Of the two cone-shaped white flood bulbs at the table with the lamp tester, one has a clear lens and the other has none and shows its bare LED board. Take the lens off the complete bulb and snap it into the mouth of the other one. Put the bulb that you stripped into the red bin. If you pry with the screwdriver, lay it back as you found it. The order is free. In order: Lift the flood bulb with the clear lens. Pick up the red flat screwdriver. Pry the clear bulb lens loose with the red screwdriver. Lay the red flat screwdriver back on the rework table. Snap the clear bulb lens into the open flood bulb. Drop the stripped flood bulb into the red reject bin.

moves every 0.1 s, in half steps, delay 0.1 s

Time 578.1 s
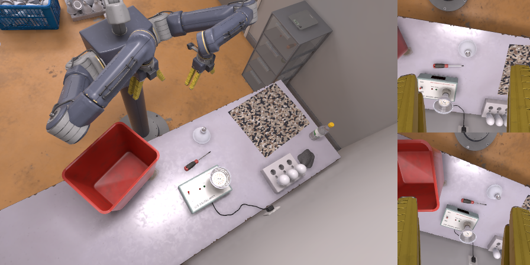C566 R478711386500600500571500571110e423683327 L535732416500600500571500571110e585691484

hold
R502506499
R504514501
R509528501499500498500
R514542504
R518560504497498497500
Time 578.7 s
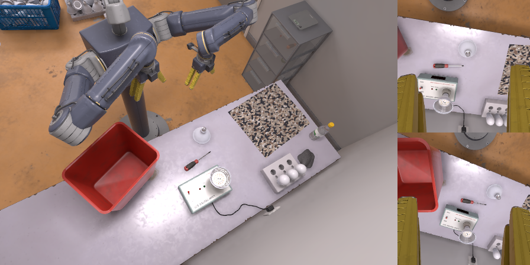C566 R479715386501600500571500571110e425685326 L535732416500600500570500571110e585691484

R523576505496498495496
R527592503496498495500
R531602504496498495500e545568482
R534608505496498495500e546572486
R534608507495498493497e545572489
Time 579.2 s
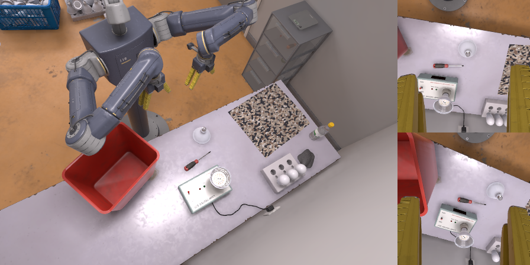C566 R486737387504600496569500572106e433698322 L535732416500600500570500571110e585691484

R532608508495498493500
R534608507495498493496
R539606508495496491500
R544600510492496490496e544562504
R549598513492496488500e550560510
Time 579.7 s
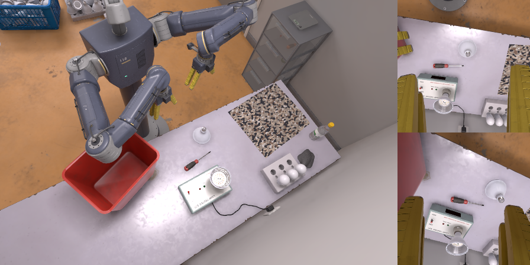C566 R495765389511599492568499574098e444716320 L535732416500600500570500571110e585691484

R556594515489496487495e552554516
R563590516488494485500e555548523
R570586520485494482494e559544530
R573584521485494480500
R576582522485492480494
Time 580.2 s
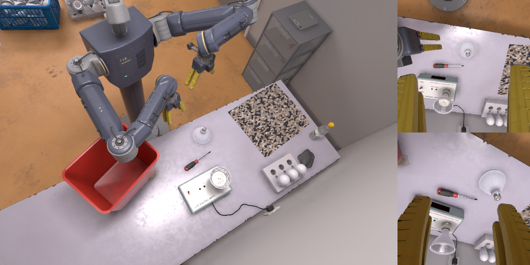C566 R511789394523596482564499577085e458729325 L535732416500600500570500571110e585691484

R577582522485492480500
R577582522484492478494e561516549
R576582522484494478500e566492557
R577580522484492478495e570476569
R572576519485492482500e570476575
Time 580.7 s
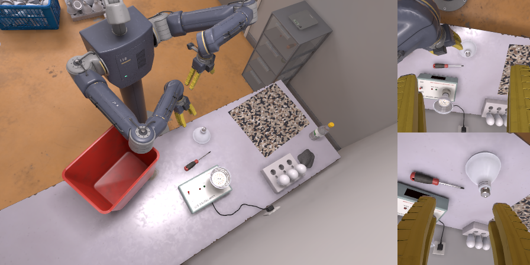C566 R533813401542586471558499581070e479734341 L535732416500600500570500571110e585691484

R567570517488494483497e562494569
R558560514488496485500e551508561
R546550511491496486500e543502557
R535534509492496490500e535486553
R525522504495498493500e527482541
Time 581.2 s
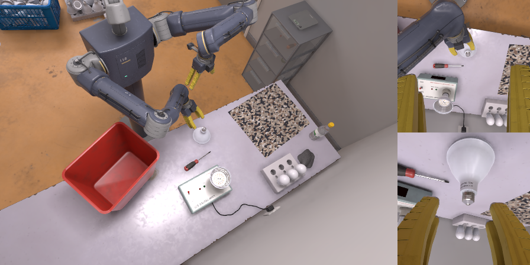C566 R545827404553577466555500584068e490734355 L535732416500600500570500571110e585691484

R515512501e515488524
R506504498499500498500
hold
hold
R502502499
R509514495
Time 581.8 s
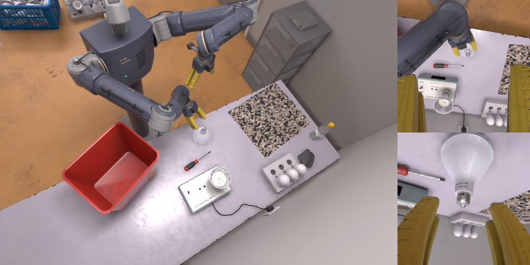C566 R548829404555576465554500584068e494732361 L535732416500600500570500571110e585691484

R519530489
R528544482501498502500e503530501
R533550478e503532503
R533548478
R530540481
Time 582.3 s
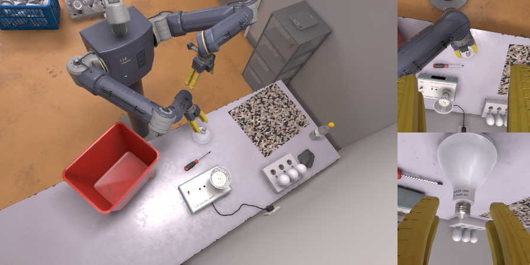C566 R553838401555576465554500584068e494737361 L535732416500600500570500571110e585691484

R521530486
R516520490
R509512495
hold
hold
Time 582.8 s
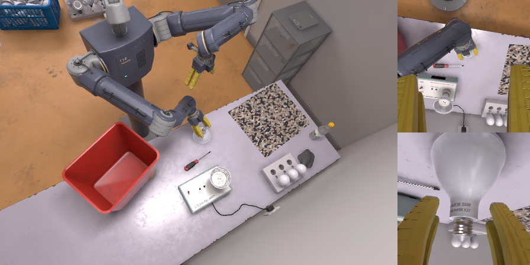C566 R558845398555576465553500585068e494744361 L535732416500600500570500571110e585691484

R500498500500500500460
R500498500500500500460
R500500500500500500460
hold
R500500500500500500460
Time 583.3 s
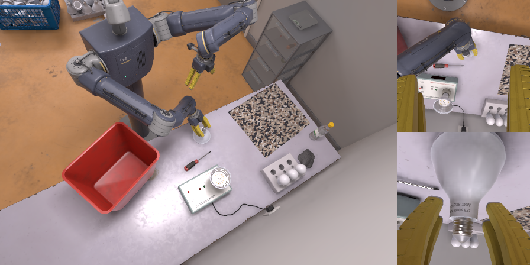C566 R558845398555576465553500585046e494744361 L535732416500600500570500571110e585691484

R500500500500500500460
R500500500500500500490
R500502500500500500490
R500500500500500500490
R498490501499500498490
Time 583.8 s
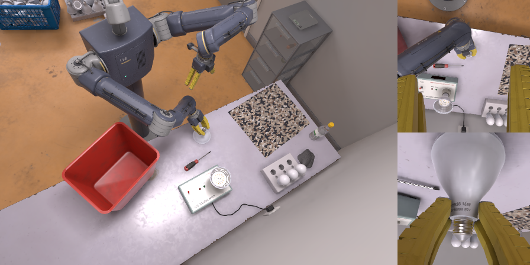C566 R558844398555576466553500585033e494743361 L535732416500600500570500571110e585691484

R497476503500500500490
R496458506
R494448506500502500490
R494450506499502498490
R496464506500500500490
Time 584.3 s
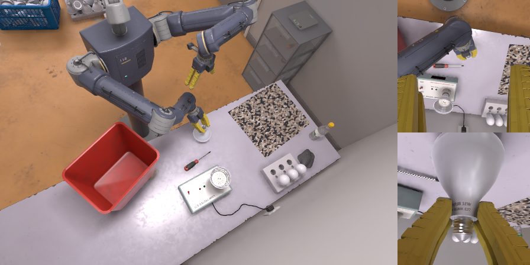C566 R557836399555576465554500584031e494737361 L535732416500600500570500571110e585691484

R497480503
hold
hold
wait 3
R499500498
R497500491501504502500
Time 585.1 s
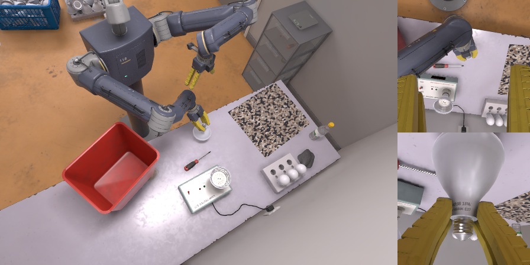C566 R557832400555576465554500584031e494733361 L535732416500600500570500571110e585691484

R492500477501508504500
R487498462503514508500
R480496448504520511500e479496471
R471496436505526515500e474496462
R462496428508530518500e468496456
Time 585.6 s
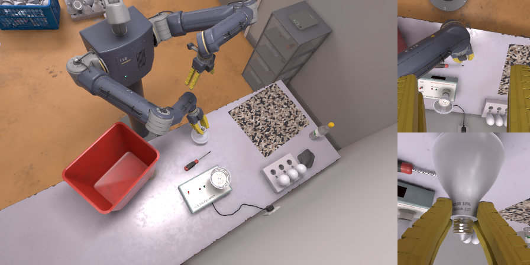C566 R554832393547579462561501579031e491732357 L535732416500600500570500571110e585691484

R455494425512534521500e462492452
R447492425515536524500
R441490427517538526500
R435486434522538528500
R430482439527538529500
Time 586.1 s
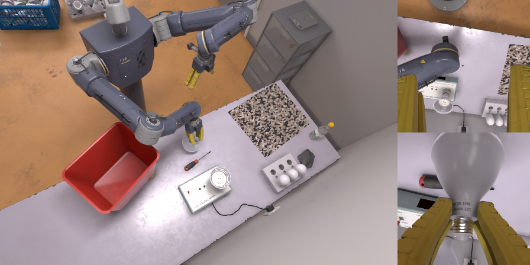C566 R542831374519590461581508558031e481730344 L536732416500600500570500571110e585691484

R429478448531540529500
R428472457536540530500
R430466469540538529500e436496450
R433460479543538525500e433496453
R438452487546538524500e432496456
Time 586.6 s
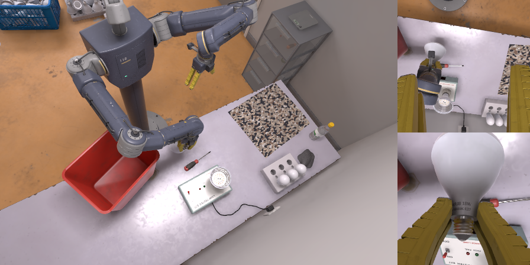C566 R524824361485598489593518531031e465729330 L536732416500600500570500571110e585691484

R445442494548536522500e433496460
R453434499548534517500e433492464
R459426504545532514500e434490468
R468420505542530511500e438488473
R476418504538528506500e443484477
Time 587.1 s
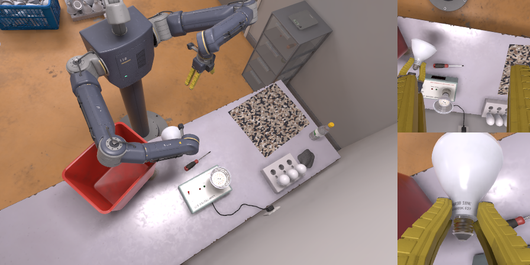C566 R510809360473590535596525510031e447727320 L535732416500600500570500571110e585691484

R484420501533524503500e449480482
R487426500527522503500e457480487
R493436498520518504500e465482491
R495448498515512501500e475484494
R497464497510508499500e482488496
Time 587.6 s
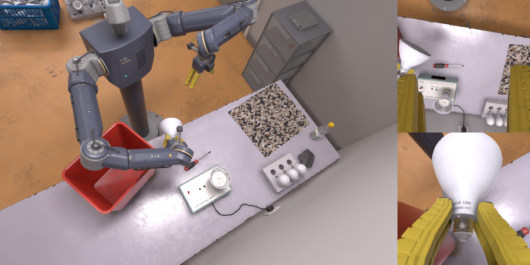C566 R506790360480576562596528496031e435722315 L535732416500600500570500571110e585691484

R497482499
hold
hold
hold
R496490506505500502500 L501508496500498500500
R488478515510500505500 L501516491500494500497
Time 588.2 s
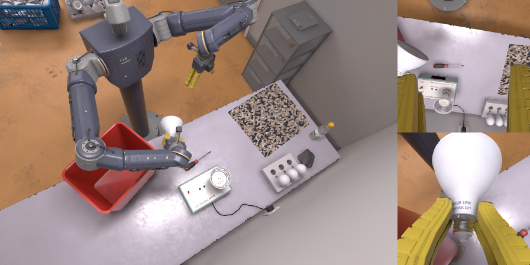C566 R505785360483573566596528494031e432720315 L535732416500600500570500571110e585691484

R478458527517500507500 L500530483500490500500
R466442537524498509500 L502542474500488500493
R458426544529498511500 L503558465500484500500
R454416550534498512500e470496492 L505570458500478500496
R456408549536498513500e470498493 L504582450500474500500
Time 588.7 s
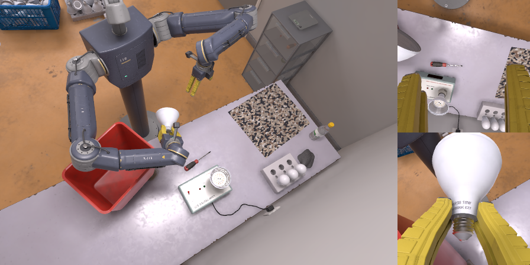C566 R499773367478560577594534500031e428720313 L536740411500600500564500577103e586697479

R459406548539498514500e475504494 L503588446500472500495
R467408539539498514500e481508494 L504592444500472500500
R472408535539498514500e483510495 L504592446497470499496
R478410529539498514500e488512496 L504592446497470499500
R483410523541498513500e492514496 L504594444498470501495
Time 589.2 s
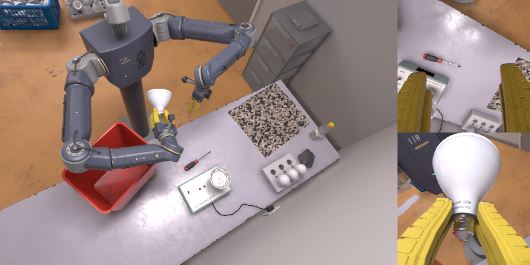C566 R489750379471531591589543514031e421720312 L537763397500600501542499591091e588711466

R491412516541498513500e499514496 L504594444498470501500
R499416509539498514500e504514499 L504592444497470499494
R506418504539498514500e508514499 L504592446499470498500
R511420496539498514500e511514501 L504592444500468500494
R518426490539498514500e515516501 L504592444498466501500
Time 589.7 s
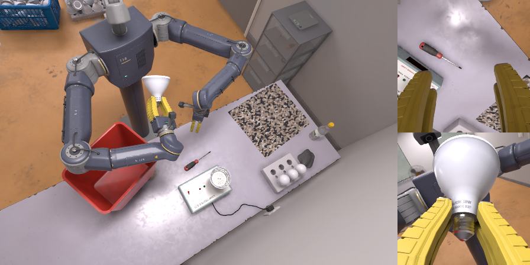C566 R487727383468495595583546530031e421723311 L538787383500600501517499599081e586728454

R524430483539498514500e520516502 L504594444497464499494
R530436477539500514500 L504594444497464499500
R537438472539498514500 L504592444497464499494
R545444465539498514500 L504590446497464499500
R551450459539498514500e537518508 L504592444499462498493
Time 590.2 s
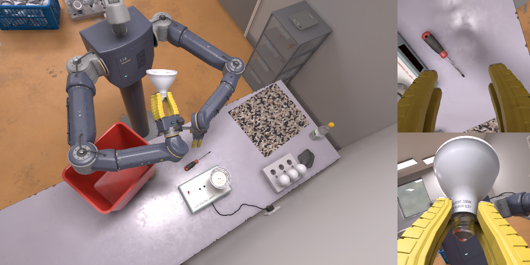C566 R494709378469460587577543547031e427728312 L539811368500600501485499599064e581746443

R556458453538500517500e539516510 L504594444498462501500
R561462449537500515500e543518513 L502592444498464501495
R560468452534498514500e543520513 L504586450497466499500
R553476458529498511500e538516512 L503576453497470499496
R538482470522500509500e527510510 L503562461497474499500
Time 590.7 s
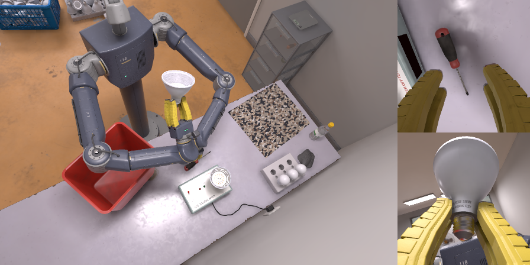C566 R508698366475432568571535561031e438733315 L540835354499600501454499589054e571763433

R525488481515500506500e515504506 L502548470497480499500
R511494490 L501532478497486499500
L501522485499490498500
hold
hold
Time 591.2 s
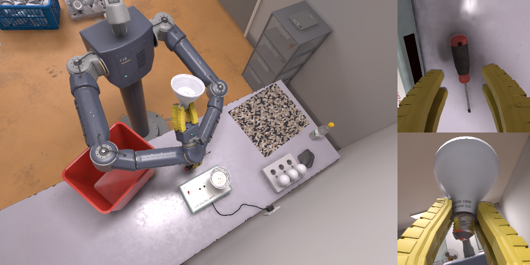C566 R514696361477423560570531565031e442734316 L540847347500600500440500580051e564772428

L500498500498500501500
hold
L499504498500500500497
L499520498
L499540498
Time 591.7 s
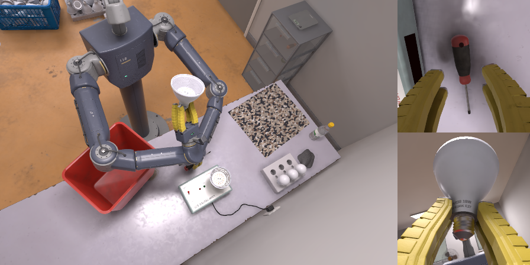C566 R514696361477423560570531565031e442734316 L540848346500600500439500579051e563773427

L501560497498500501500
L501572496498498501495e475552502
L501566497
L499552498
L500534500
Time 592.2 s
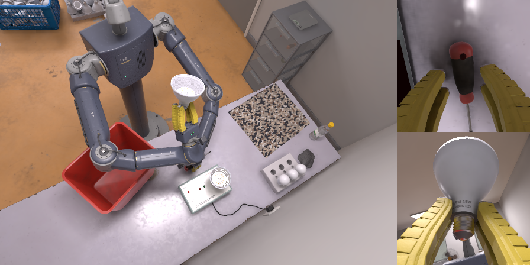C566 R514696361477423560570531565031e442734316 L540862346499600500438500579047e559782427

L498524501
L500512500
hold
L500502500500500500490
L500502500500500500490
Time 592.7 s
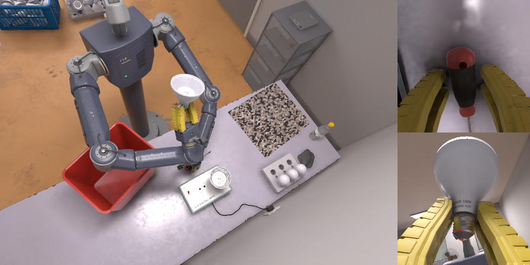C566 R514696361477423560570531565031e442734316 L540867346500600500439500579047e557785427

L500502500500500500490
hold
L502502499500500500460
L502502499500500500462
hold
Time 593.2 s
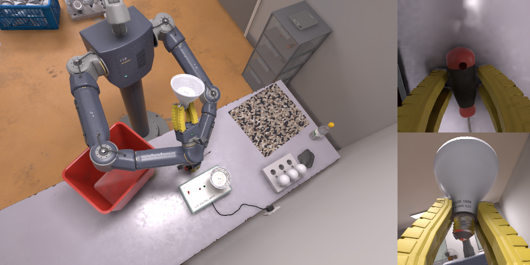C566 R514696361477423560570531565031e442734316 L540867346500600500439500579036e557784427

hold
hold
hold
hold
hold
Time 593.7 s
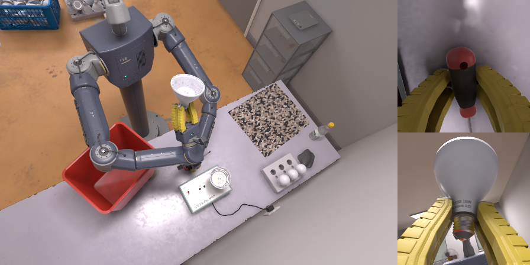C566 R514696361477423560570531565031e442734316 L540867346500600500439500579028e557785427

L499492503
L497480503
L496462506
L494446506498500501500
L495426510497500503500
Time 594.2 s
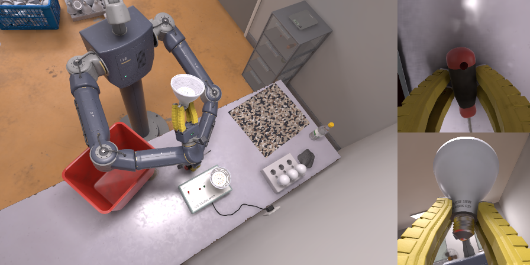C566 R514696361477423560570531565031e442734316 L540864346500600500439500579028e559782428

L494412515494500508500
L494402519488500513500e554468545
L494396525482500517500e559476560
L497392527479502520500e558480569
L497388527478502522500
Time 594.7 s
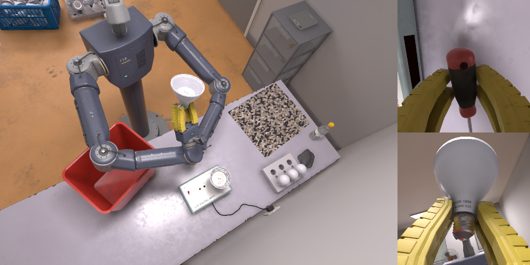C566 R514696361478423560570531565031e442734316 L538841351493599490438503579028e571774437

L497388528477500525500
L497388528476500523500
L497388528476500523500
L497388528476502523500
L498388530476502523500e525504561
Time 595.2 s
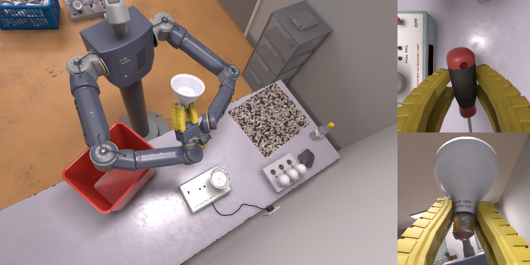C566 R514696361478423560570531565031e442734316 L537812358474592470438508578028e584770455

L497388528474500524500e520506557
L497390528476500523500e518504553
L497388528476502523500
L497388528476502523500
L497388528476500523500
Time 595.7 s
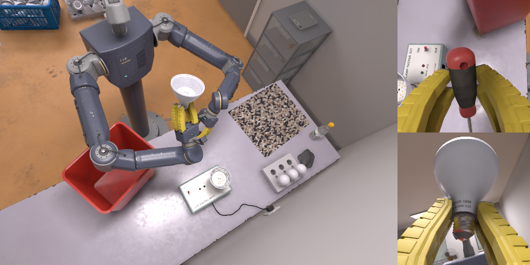C566 R514696361478423560570531565031e442734316 L536783366457576452436513576028e589769469

L497388528474500524500
L497386528474502524500
L497388528476502521500
L497388528476500521500e500508513
L497388528477500521500
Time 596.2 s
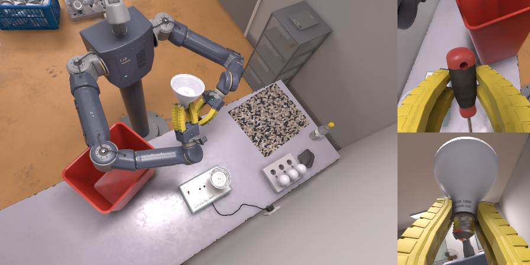C566 R514696361478423560570531565031e442734316 L536754373444555437434516573028e591770478

L497386528479502520500
L497388527481502517500
L497388527482500515500
L499388528484500514500
L499386528484500514500
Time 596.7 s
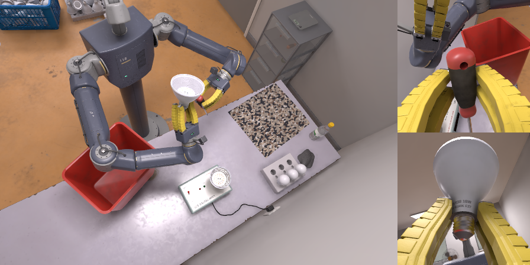C566 R514696361477423560570531565031e442734316 L535725380437533430431518570028e592767479

L497386528484502514500e501474478
L497388528484500514500e500472475
L497388528486500513500
L499388528486500513500
L499386528484502514500
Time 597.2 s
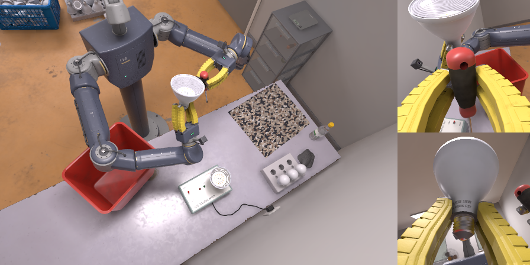C566 R514696361477423560570531565031e442734316 L535696388434516426429519568028e593759474

L499388528484500514500
L497386528484500514500
L497386528484500514500
L497388528484500514500e495452472
L500388530484500514500e493452473
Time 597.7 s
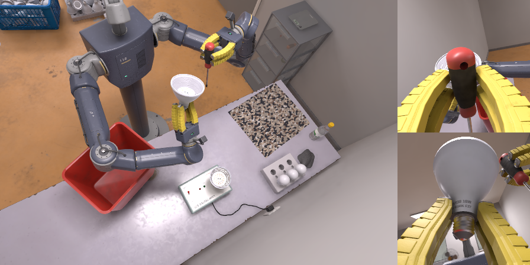C566 R514696361477423560570531565031e442734316 L534666395433498426427520566028e593746469

L500388530484500514500e491448474
L499390528484500514500e490444476
L495398521486500513500e488446477
L489410510487500511500e486452473
L480432492490500508500
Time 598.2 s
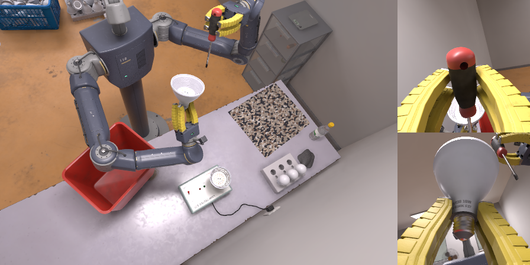C566 R514696361477423560570531565031e442734316 L534638402434481428425519563028e590732462

L469456473494500506500
L461480454
L457496443497498503500
L459506442
L463506449
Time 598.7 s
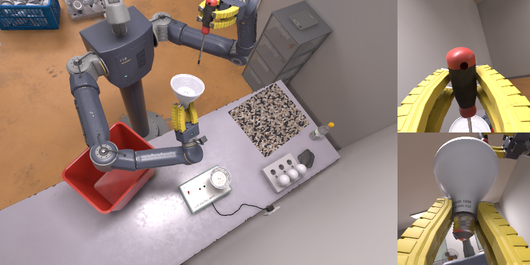C566 R514696361477423560570531565031e442734316 L524628393435474429424519562028e585725451

L472504463
L483502476
L492502490
hold
hold
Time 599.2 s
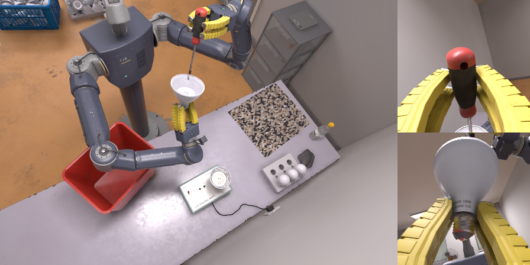C566 R514696361477423560570531565031e442734316 L519629386435473428424519562028e583725447

hold
R496500506506502504500 L499498484503500501500
R491498510510506511500 L496496463506502506500
R487500511513506514500 L490496440510502509500
R488500508511506513500 L488496428513502512500e472492457
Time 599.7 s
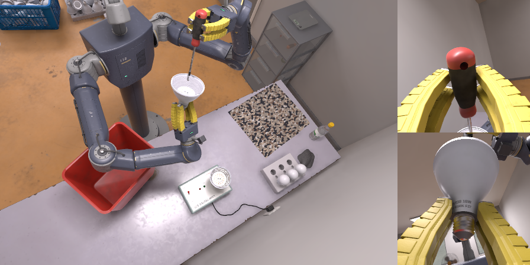C566 R513696362481420558569531565031e440734316 L519628383435474428424516563028e581724445

R494500506 L490498427513500512500e470492457
R496498501501502502500 L490502436510500511500
L491506456506500506500
L494506477
L495504493501498502500
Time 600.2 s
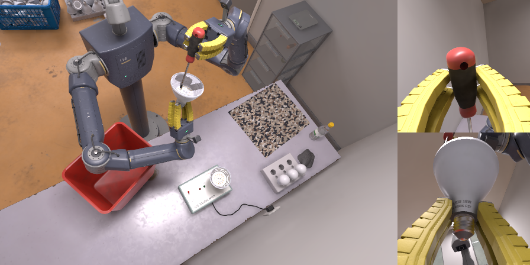C566 R512696363488417554569532564031e435733314 L516629366437475427424503565028e575723436

hold
L501500502
hold
hold
hold
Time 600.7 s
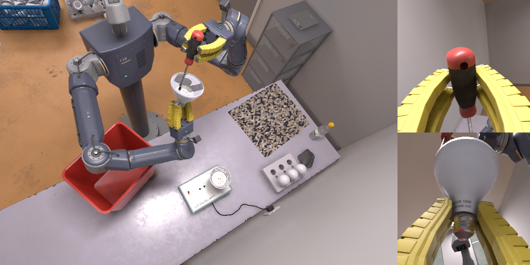C566 R512696363488417554570532564031e435733314 L516629365438475426423503564028e575723436

L499500498
L497502497
hold
L499504498
L499504498
L499506498
L497506499
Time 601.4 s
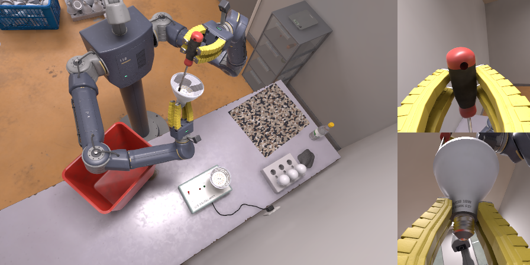C566 R512696363488417554569532564031e435733314 L516630365438475426423503564028e575724435

L499506498
R501498502
hold
hold
hold
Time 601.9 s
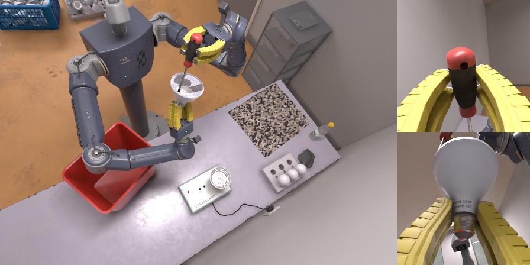C566 R512696363488417554570531565031e435733314 L515631365438474426423503564028e575725435

L501498502499504498500
L501492504499510496500
R500498500500500500500 L501494504498518494500
L499498504495526493500
L499504503496522495500
